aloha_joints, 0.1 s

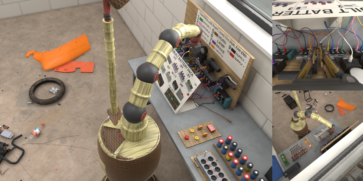R joints -34 31 25 62 -4 58 36, 650 396 202, 10 -1 -100, 0 100 -1, 12. Torso joints 221. Base. Camera -311 -859 1483, 26 64 -72, 93 -37 1
[-0.591, 0.536, 0.429, 1.087, -0.071, 1.009, 0.622, 0.09, 0.221, 0.000, 0.000, 0.000]

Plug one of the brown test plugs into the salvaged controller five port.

[-0.610, 0.655, 0.403, 0.990, -0.064, 1.009, 0.639, 0.05, 0.221, 0.000, 0.000, 0.000]
